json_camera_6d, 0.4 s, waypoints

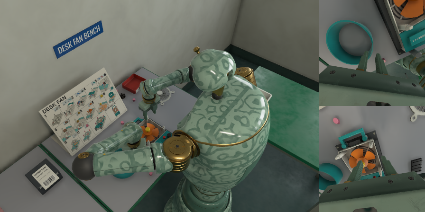R -51 47 1428, 0 65 76, 72 -53 45, 54. L -119 247 1290, 0 66 75, 100 -7 6, 22. Base. Camera 1231, 0 -65 -76
{"right": {"position": [-0.051, 0.047, 1.428], "rotation": [-0.694, -0.544, 0.472, 0.720, -0.528, 0.451], "gripper": 0.054}, "left": {"position": [-0.119, 0.247, 1.290], "rotation": [-0.091, -0.752, 0.653, 0.996, -0.067, 0.061], "gripper": 0.022}, "base": [0.000, 0.000, 0.000]}

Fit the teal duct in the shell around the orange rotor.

{"right": {"position": [-0.031, -0.019, 1.491], "rotation": [-0.981, -0.143, 0.134, 0.196, -0.746, 0.636], "gripper": 0.054}, "left": {"position": [-0.116, 0.246, 1.291], "rotation": [-0.091, -0.754, 0.651, 0.996, -0.068, 0.060], "gripper": 0.022}, "base": [0.000, 0.000, 0.000]}
